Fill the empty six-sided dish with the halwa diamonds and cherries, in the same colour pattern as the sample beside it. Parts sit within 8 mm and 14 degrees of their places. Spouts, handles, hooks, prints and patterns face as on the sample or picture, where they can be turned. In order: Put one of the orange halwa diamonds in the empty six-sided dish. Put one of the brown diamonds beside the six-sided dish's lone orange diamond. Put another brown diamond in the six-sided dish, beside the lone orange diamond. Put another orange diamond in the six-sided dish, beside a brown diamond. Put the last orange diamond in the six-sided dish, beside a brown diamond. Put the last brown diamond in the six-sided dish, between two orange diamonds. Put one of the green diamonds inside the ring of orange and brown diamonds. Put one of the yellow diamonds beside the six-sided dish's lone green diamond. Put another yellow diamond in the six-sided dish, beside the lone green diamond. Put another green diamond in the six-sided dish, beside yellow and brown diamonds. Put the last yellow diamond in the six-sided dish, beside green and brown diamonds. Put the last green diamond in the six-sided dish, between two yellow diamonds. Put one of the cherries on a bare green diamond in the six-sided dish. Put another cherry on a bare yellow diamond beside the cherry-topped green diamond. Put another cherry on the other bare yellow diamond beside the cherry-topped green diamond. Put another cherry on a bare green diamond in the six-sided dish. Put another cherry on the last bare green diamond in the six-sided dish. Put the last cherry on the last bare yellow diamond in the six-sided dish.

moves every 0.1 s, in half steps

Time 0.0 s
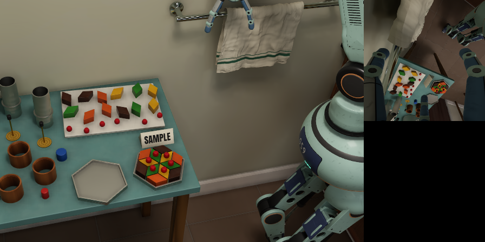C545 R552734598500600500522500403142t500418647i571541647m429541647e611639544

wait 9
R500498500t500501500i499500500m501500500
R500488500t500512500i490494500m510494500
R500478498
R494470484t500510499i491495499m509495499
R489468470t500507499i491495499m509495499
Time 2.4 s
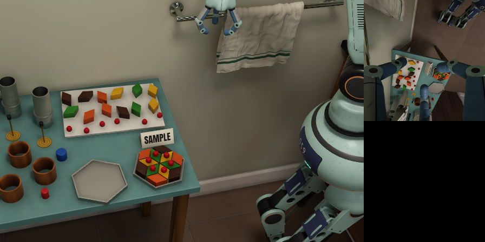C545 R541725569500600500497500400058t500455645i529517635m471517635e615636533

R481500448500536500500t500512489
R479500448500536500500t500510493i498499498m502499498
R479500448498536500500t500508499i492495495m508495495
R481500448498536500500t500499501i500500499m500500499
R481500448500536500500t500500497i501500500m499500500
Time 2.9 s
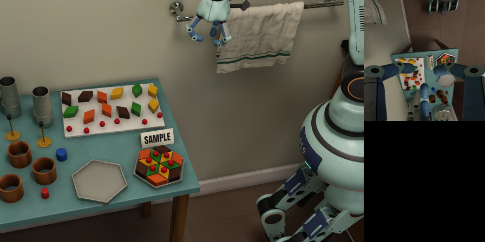C545 R536725555500600500463500407040t500470637i523513631m477513631e614636531

R481500448500536502500t500498498i504502502m496502502
R479502448498536502500t500500497
R479506448498536500500
R481512450498536500500
R483516454500536500500
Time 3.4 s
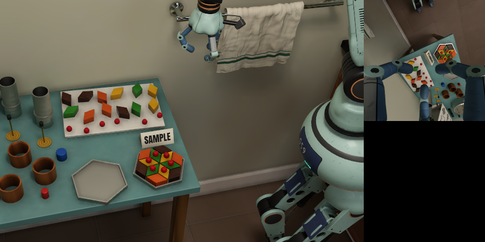C545 R530727541500600500434500425046t500468633i527515632m473515632e611637529

R487528462500532500500
R490538474498526500500
R494538488498516500500
R498528498500508500500
R500514500
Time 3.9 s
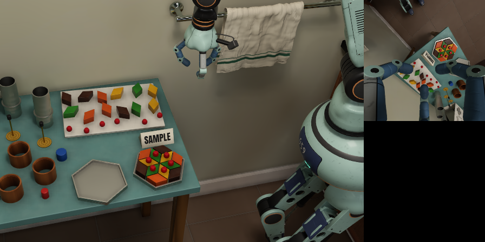C545 R528735535501600500420501440047t500468633i527515632m473515632e607639528

R502504500
hold
hold
hold
B503497500
B508491500
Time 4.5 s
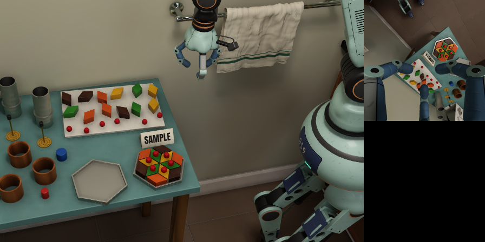C545 R528735535500600500420500440047t500468633i527515632m473515632e606639528

B515484500
B521478500
B525474500
B528470500
B531467500
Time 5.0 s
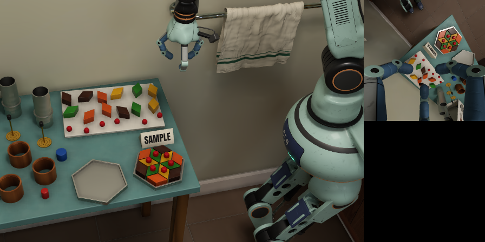C545 R514735544500600500420501440047t500468633i527515632m473515632e593639537

B532466500
B532466500
B532466499
B530468499
B527471500
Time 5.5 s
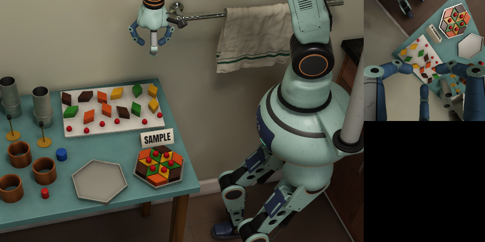C545 R493736559501600500420501440047t500468633i527515632m473515632e572639551

B523476500
R502500498 B517481500
B511487500
R504498498500500502500 B506494500
hold
